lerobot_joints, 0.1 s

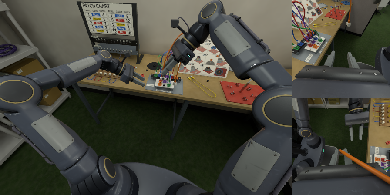R joints -19 36 20 47 8 100 -64, 460 32 333, -21 56 -80, 96 25 -8, 16. L joints 42 25 51 87 14 63 -78, 512 144 211, 19 -79 -58, -97 -25 2, 40. Torso joints 440. Base. Camera 51 18 594, 66 15 -73, 22 -97 0
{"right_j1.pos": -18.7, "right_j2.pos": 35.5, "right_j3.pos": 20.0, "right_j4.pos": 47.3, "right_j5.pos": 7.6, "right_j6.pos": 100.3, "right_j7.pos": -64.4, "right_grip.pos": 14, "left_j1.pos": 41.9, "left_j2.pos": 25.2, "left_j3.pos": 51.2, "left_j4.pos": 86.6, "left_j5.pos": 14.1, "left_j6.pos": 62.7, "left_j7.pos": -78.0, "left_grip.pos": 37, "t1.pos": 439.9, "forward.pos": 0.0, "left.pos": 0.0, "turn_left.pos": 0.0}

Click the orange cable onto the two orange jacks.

{"right_j1.pos": -22.8, "right_j2.pos": 35.8, "right_j3.pos": 18.1, "right_j4.pos": 45.8, "right_j5.pos": 2.1, "right_j6.pos": 102.2, "right_j7.pos": -63.3, "right_grip.pos": 0, "left_j1.pos": 40.8, "left_j2.pos": 24.7, "left_j3.pos": 50.2, "left_j4.pos": 87.0, "left_j5.pos": 12.1, "left_j6.pos": 61.9, "left_j7.pos": -77.5, "left_grip.pos": 37, "t1.pos": 439.9, "forward.pos": 0.1, "left.pos": 0.0, "turn_left.pos": 0.0}
